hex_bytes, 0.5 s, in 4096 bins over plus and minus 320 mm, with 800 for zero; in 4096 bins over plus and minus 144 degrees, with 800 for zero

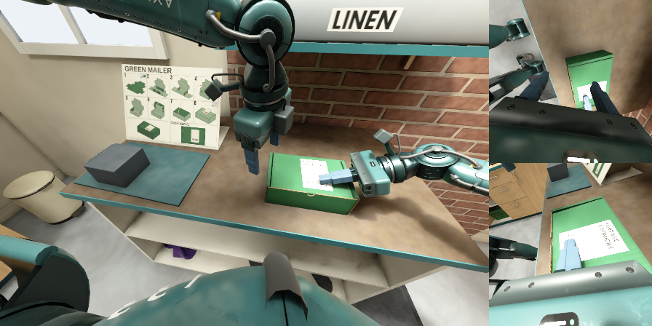R 213 322 294, -88 45 17, 20 2 98, 0. L 44 216 270, 11 98 15, 55 -19 82, 80. Base. Head 10 42. Camera 408, 0 67 74, 100 0 0

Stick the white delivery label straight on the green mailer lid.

8637C872F7FD7FD7FECF38007FD7FE800800800455800800800800800
